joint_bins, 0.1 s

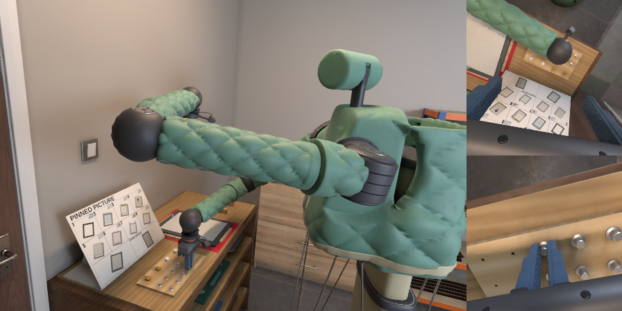R joints 47 34 -77 111 52 -90 84, 608 -52 38, 0 0 -100, 20 98 0, 10. L joints 99 21 -85 110 -79 95 -90, 634 -97 511, 0 0 -100, 0 100 0, 110. Torso joints 858. Base. Camera 317 983 794, 13 -96 -25, -99 -15 6

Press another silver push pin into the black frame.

129 129 129 130 129 126 129 1 128 128 128 128 128 128 128 255 128 128 128 128
